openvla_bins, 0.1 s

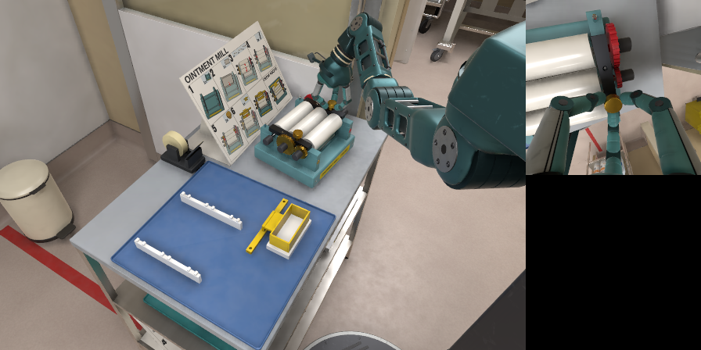R 210 -215 1141, 8 60 80, 98 -21 6, 23, tips 0 -22 151, 17 10 151, -15 9 150. Base. Camera 825, 0 -70 -72

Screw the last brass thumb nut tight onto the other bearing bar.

128 128 128 128 126 126 8 128 134 124 123 125 122 134 125 121 128 128 128
